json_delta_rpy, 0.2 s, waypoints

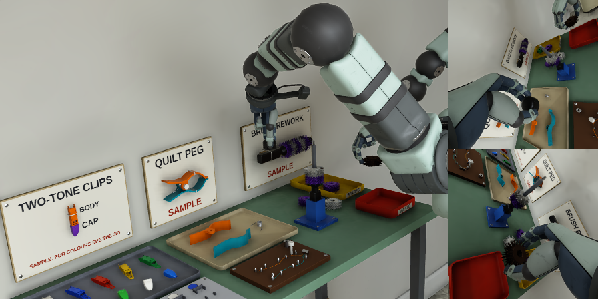R 434 -155 146, 0 0 -100, 80 61 0, 44, tips 13 10 105, 20 66 105, 5 66 105, -8 34 50. L 465 185 275, 0 0 -100, -72 70 0, 22, tips 13 -22 104, 20 -56 105, 5 -57 105, -8 -36 47. Base. Camera -406 1072 641, 72 -62 -29, -67 -74 -8

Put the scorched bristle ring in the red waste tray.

{"right": {"position": {"x": -19.4, "y": -36.4, "z": -90.0}, "rotation": {"roll": 0.1, "pitch": -0.3, "yaw": 2.6}, "grip": 0.37, "thumb": {"thumb_x": 0.7, "thumb_y": 5.3, "thumb_z": -0.6}, "index": {"index_x": -0.3, "index_y": -2.9, "index_z": -0.2}, "middle": {"middle_x": 0.1, "middle_y": -2.0, "middle_z": -1.0}, "ring": {"ring_x": 0.0, "ring_y": 0.1, "ring_z": 0.0}}, "left": {"position": {"x": -0.1, "y": 0.2, "z": -0.3}, "rotation": {"roll": 0.1, "pitch": -0.1, "yaw": 0.6}, "grip": 0.09, "thumb": {"thumb_x": 0.3, "thumb_y": -9.5, "thumb_z": -2.5}, "index": {"index_x": -1.3, "index_y": 4.7, "index_z": -1.0}, "middle": {"middle_x": 0.0, "middle_y": 5.0, "middle_z": -1.5}, "ring": {"ring_x": 0.0, "ring_y": 0.9, "ring_z": -0.1}}, "base": {"forward": -0.3, "left": 0.2, "turn_left": 0.0}}
